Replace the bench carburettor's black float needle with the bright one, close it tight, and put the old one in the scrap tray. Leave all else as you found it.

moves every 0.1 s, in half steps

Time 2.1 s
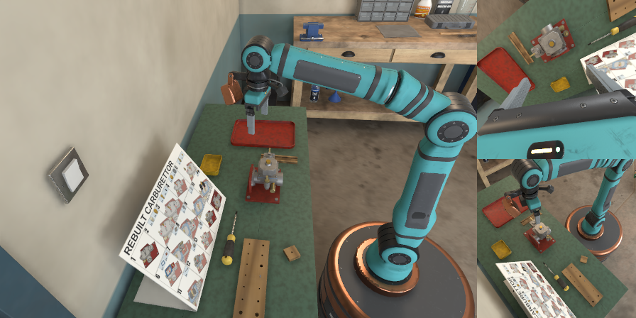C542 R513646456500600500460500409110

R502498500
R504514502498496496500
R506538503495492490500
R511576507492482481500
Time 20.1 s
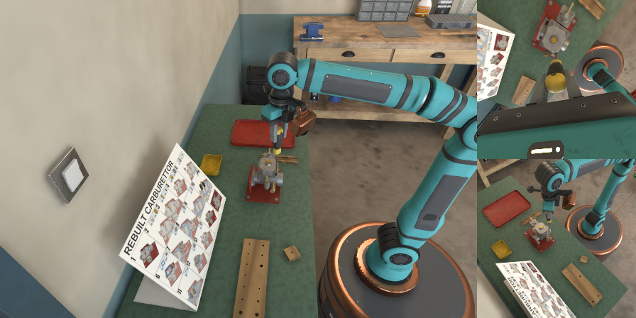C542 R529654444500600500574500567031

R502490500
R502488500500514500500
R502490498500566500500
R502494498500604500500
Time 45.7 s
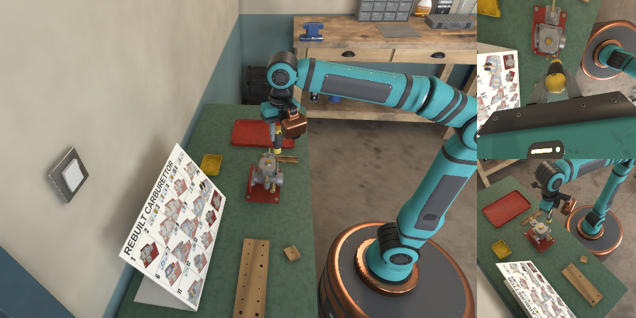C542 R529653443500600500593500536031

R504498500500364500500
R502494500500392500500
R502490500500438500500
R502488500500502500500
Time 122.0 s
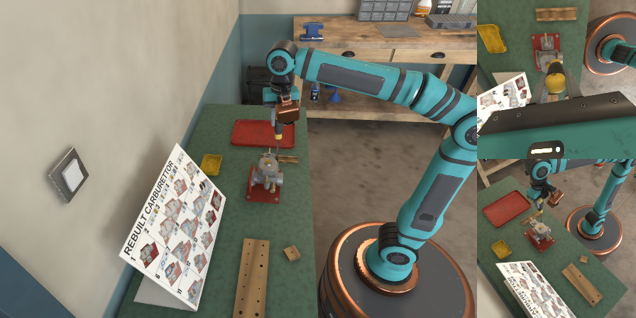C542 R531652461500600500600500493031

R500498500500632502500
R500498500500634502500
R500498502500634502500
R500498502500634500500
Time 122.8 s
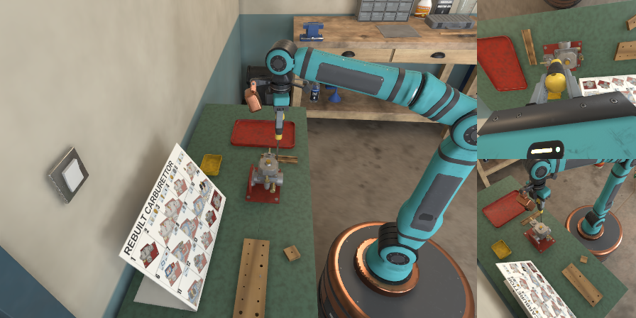C542 R531652462500600500489500401031

R502498500500624500500
R502498502502604500500
R502500502502574500500
R504504500502540500500
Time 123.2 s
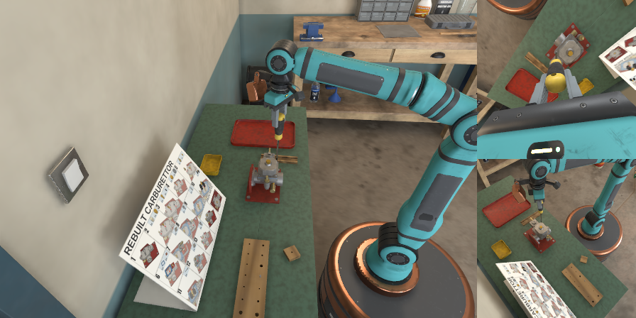C542 R531652462500600500430500428031

R502506500500516500500
hold
R502500500
hold
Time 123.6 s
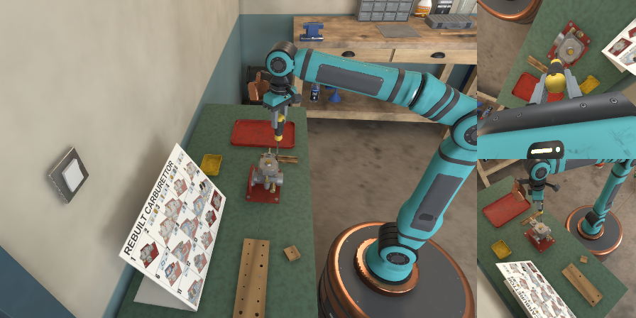C542 R531653462500600500425500434031

hold
R502498498500456500500
R500498498500412500500
R500498496500374500500
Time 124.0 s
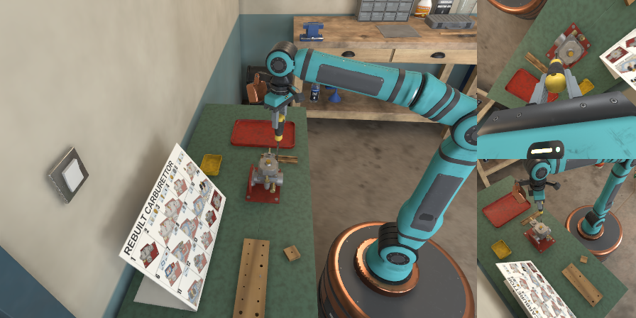C542 R531653462500600500441500419031

R502498498500368500500
R502498498498366500500
R504498498498366500500
R502498498498366500500
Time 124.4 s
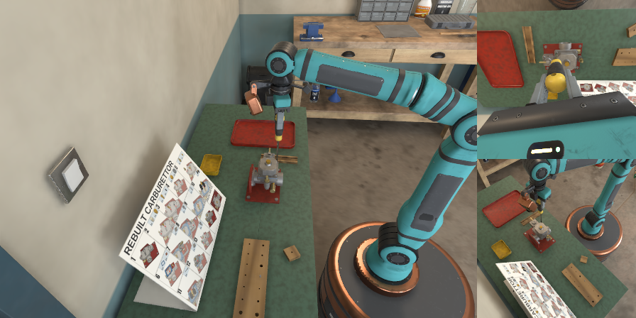C542 R531653462500600500517500402031

R504498496500366500500
R504498498500366500500
R504498498500366500500
R504498500498366500500
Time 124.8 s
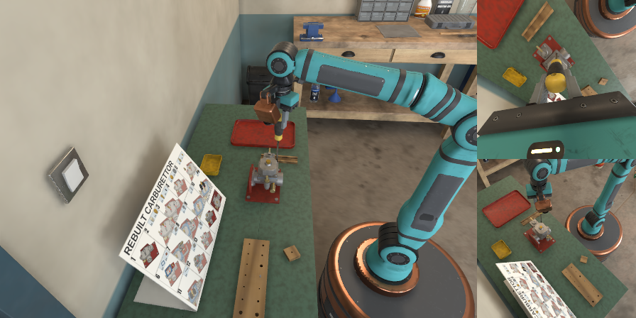C542 R531653461500600501577501437031

R504498500500366500500
R504498500500366500500
R504498498500366500500
R504498500500366500500
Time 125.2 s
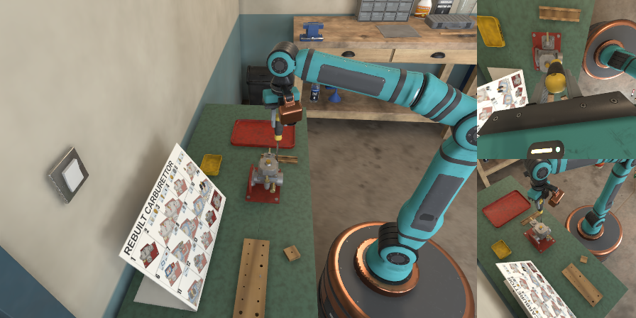C542 R531653461500600500597500522031

R504498500500366500500
R504496500500378500500
R502492500500420500500
R502488500500474500500
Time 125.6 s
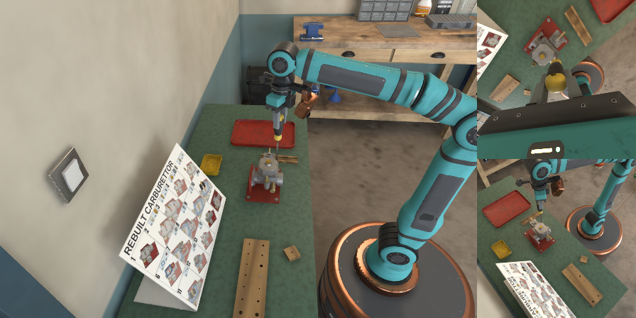C542 R531653462500600500558500581031

R502488498500536500500
R502492498500582500500
R500498498500614500500
R500498498500628500500
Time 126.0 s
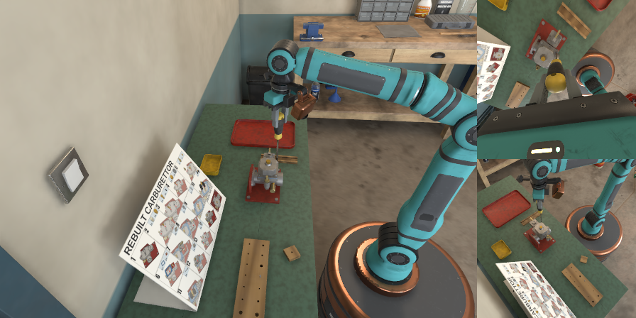C542 R531652461500600500583500555031

R500498498500632500500
R500498498500632500500
R500498500500632500500
R500498502500634502500
